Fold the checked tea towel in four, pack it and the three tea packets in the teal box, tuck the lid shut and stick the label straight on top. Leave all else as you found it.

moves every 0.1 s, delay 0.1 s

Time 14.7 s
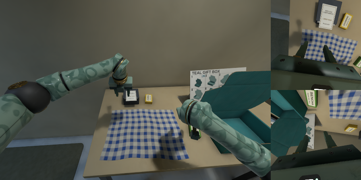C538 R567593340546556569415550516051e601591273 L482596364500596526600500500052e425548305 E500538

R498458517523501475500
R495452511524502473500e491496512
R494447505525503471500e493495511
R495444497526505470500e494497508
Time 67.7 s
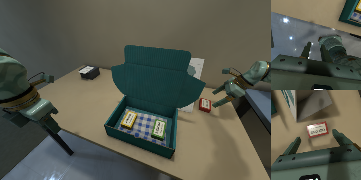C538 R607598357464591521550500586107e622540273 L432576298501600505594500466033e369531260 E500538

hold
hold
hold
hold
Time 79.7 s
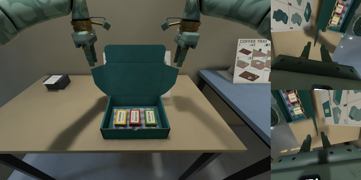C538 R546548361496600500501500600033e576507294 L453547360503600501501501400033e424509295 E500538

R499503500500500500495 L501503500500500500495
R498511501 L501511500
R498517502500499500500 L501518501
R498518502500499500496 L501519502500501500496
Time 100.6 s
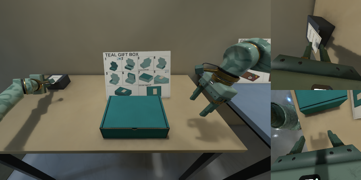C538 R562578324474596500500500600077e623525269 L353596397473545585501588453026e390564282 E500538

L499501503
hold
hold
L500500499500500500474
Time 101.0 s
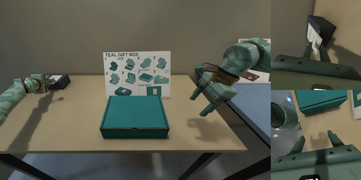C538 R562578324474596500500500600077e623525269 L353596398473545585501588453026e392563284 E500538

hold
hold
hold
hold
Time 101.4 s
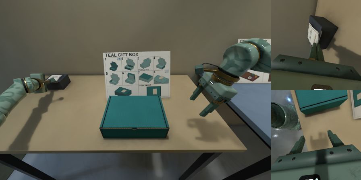C538 R562578324474596500500500600077e623525269 L352594399473543586500589455000e392563284 E500538

hold
L499489500
L500472502
L501459503
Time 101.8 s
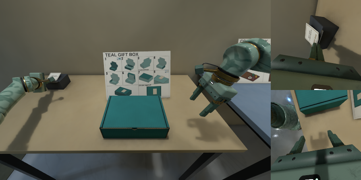C538 R562578324474596500500500600077e624525269 L353589399473545585501589454000e391561283 E500538

L504460502498500500500
L510465499
L518472496
L528481490498500500500
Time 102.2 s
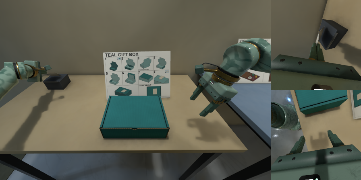C538 R562578324474596500500500600077e623525269 L357574399473546585501588452000e387555282 E500538

L538488484497500500500
L545495480497500500500
L550498478496501500500
L552499478496501499500
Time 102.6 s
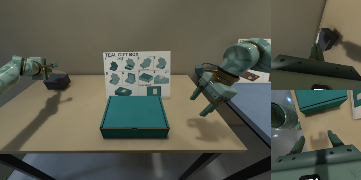C538 R562578324474596500500500600077e624525269 L375571391473550582500586448000e380555275 E500538

L552498478496500499500e495491496
L553498478496500500500e495476499
L552498478497500500500e497467502
L551499477497500500500e501465505
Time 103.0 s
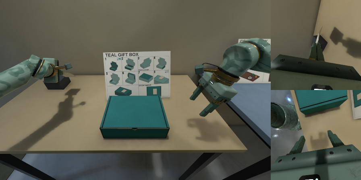C538 R562578324474596500500500600077e623525269 L398570382473554580500583444000e378547274 E500538

L551499477496501499500e507467510
L551499477495501499500e511470512
L551499477495500500500e516472515
L552498478496500500500e520477518
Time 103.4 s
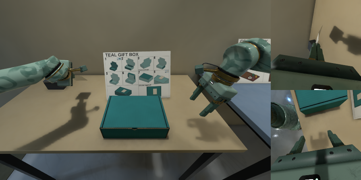C538 R562578324474596500500500600077e623525269 L420570372473558577501580440000e383534279 E500538

L553498478496500500500e523479519
L553498478496500500500e528473519
L552497478496500500500e535467519
L552497477496500500500e538463516
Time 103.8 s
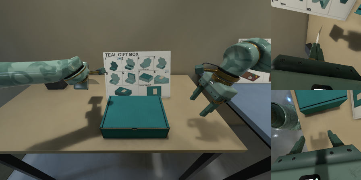C538 R562578324474596500500500600077e623525269 L442569362473562574501577436000e395523287 E500538

Re501500500 L551498477496501500500e542465514
L551497477496500500500e542475513
L551498477496500500500e541486513
L552498477496500499500e542491512
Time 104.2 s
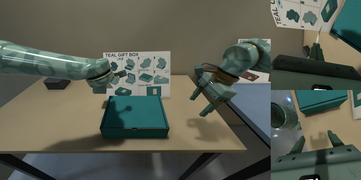C538 R562578324474596500500500600077e623525269 L464569353473566570500573432000e413512293 E500538

L552499477497500499500e543493510
L552498477497501500500
L551498477496501500500
L552498478496500500500
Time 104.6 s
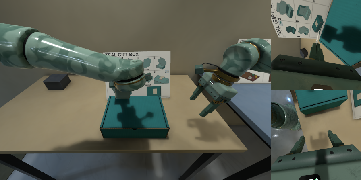C538 R562578324474596500500500600077e623525269 L487569343474570567500569428000e432509297 E500538

L548498479497500500500
L530498486
L510499495
hold
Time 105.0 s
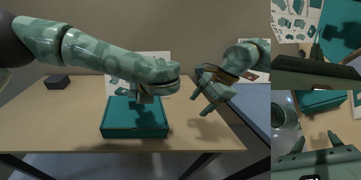C538 R562578324474596500500500600077e623525269 L500568337473571565500567426000e445508296 E500538

hold
hold
hold
L499505500
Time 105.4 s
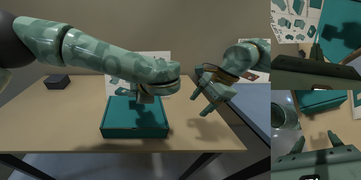C538 R562578324474596500500500600077e623525269 L500568337474572565500567426000e445508296 E500538

L498511500
L499513500
L499513499
L499517490
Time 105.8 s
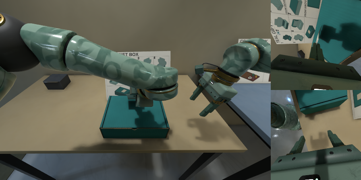C538 R562578324474596500500500600077e623525269 L500574337474572565500567426000e445511298 E500538

L500520481
L500523479e507503501
L500524482e508505501
L500521488e506507502
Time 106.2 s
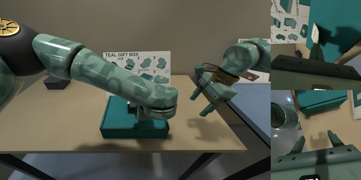C538 R562578324474596500500500600077e623525269 L500583329474571565500567426000e448514298 E500538

L500518493
L500515495
L500512496499500500512
L500506498
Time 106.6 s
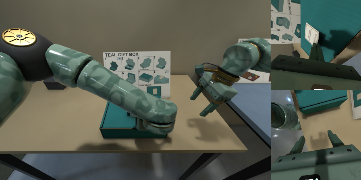C538 R562578324474596500500500600077e623525269 L500590327474572564500567426011e450517299 E500538

L500502499
hold
L500499499
L501493494
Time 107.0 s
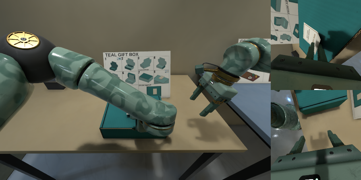C538 R562578324474596500500500600077e623525269 L500591327474572564500567425012e450518299 E500538

L503488487
L504485484
L504486485
L502492492
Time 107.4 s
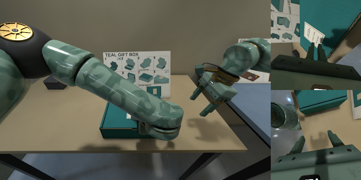C538 R562578324474596500500500600077e623525269 L501585321474572564500567425012e452513298 E500538

L500498497
hold
hold
L499502510487504490500
L498505521473507481500
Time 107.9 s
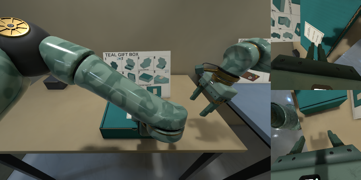C538 R562578324474596500500500600077e623525269 L501585321476574563500565424012e446515299 E500538

L495506526468508478500
L496504525468509477500
L498503523469509477500
L498505520471508478500
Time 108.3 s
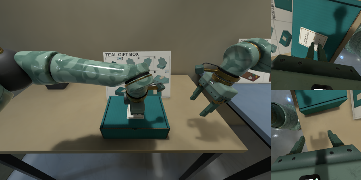C538 R562578324474596500500500600077e624525269 L500587331509597523504522403012e424530302 E500538

L498513514482505486500
L499519506494502495500
L500516501
L500510500
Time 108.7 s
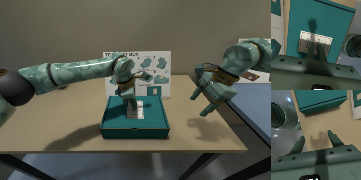C538 R562578324474596500500500600077e623525269 L500593336526597499499499400012e422539302 E500538

hold
L500502499
hold
hold
L500496499
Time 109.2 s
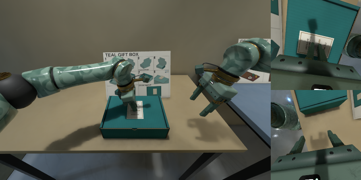C538 R562578324474596500500500600077e623525269 L500594336526597500499500400012e422540302 E500538

L500491499
L500490500
L500493499500500500540
L500497499500500500540
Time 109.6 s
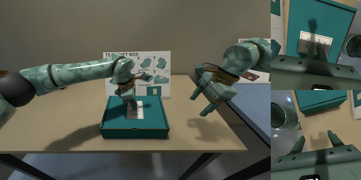C538 R562578324474596500500500600077e623525269 L500591336526597500499500400012e422538302 E500538

L500499500500500500540
L500499500500500500538
hold
hold
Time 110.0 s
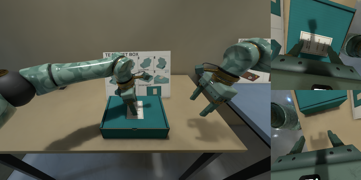C538 R562578324474596500500500600077e623525269 L500591336526597500499500400080e422538302 E500538

L500500499
L500504499
L499508499
L499509500
L500507500
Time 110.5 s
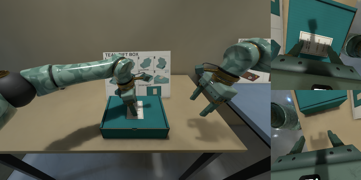C538 R562578324474596500500500600077e623525269 L500593336526597500499500400080e422539302 E500538

L500504499
hold
hold
L497485499
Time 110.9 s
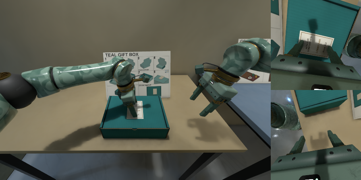C538 R562578324474596500500500600077e623525269 L500594337526597501500501400080e422540302 E500538

L492468498499500500506
L479465495
L466474492500500500510e468490489
L455481491
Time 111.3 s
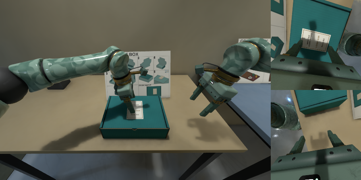C538 R562578324474596500500500600077e623525269 L493583335526597500500500400092e413533299 E500538

L450485491499500500506
L448485490
L448485490499500500506
L448485490
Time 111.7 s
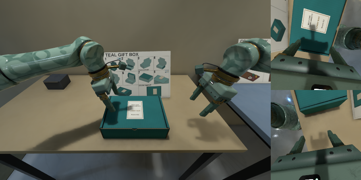C538 R562578324474596500500500600077e624525269 L472576331526596500500500400104e396531290 E500538

L447485489500500500506
L448485489
L451487490
L469492494
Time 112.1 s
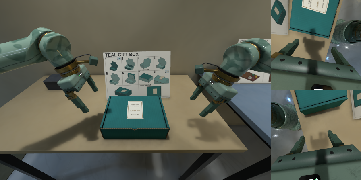C538 R562578324474596500500500600077e624525269 L450570327527596501500501400110e381529277 E500538

hold
L499499500
hold
hold
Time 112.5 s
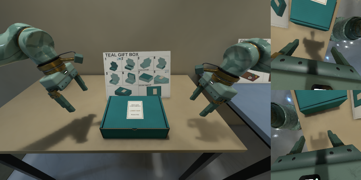C538 R562578324474596500500500600077e623525269 L445569326526596500500500400110e380529275 E500538

hold
hold
hold
hold
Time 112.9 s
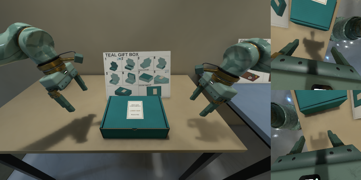C538 R562578324474596500500500600077e623525269 L445569326526596500500500400110e380529275 E500538

hold
hold
hold
hold
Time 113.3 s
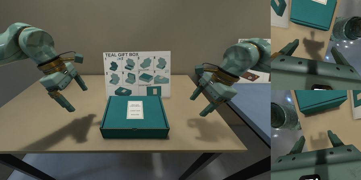C538 R562578324474596500500500600077e623525269 L445569326526596500500500400110e380529275 E500538

hold
hold
hold
hold
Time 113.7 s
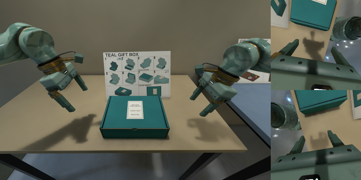C538 R562578324474596500500500600077e623525269 L445569326526596500500500400110e380529275 E500538

done
